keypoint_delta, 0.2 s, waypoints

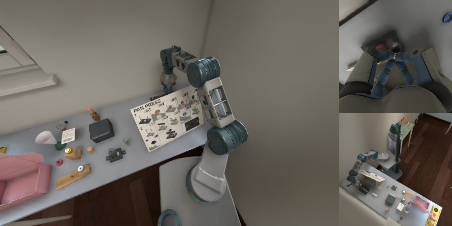R -8 621 640, 0 100 0, 65 0 -76, 14, tips 0 -17 157, 12 0 154, 0 16 157, -13 0 155. Base. Head -6 54. Camera 1555, 0 81 58, 100 0 0

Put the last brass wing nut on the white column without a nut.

R500494500492501498508501502t500500500i503500502m500501500r497500501 B500500500
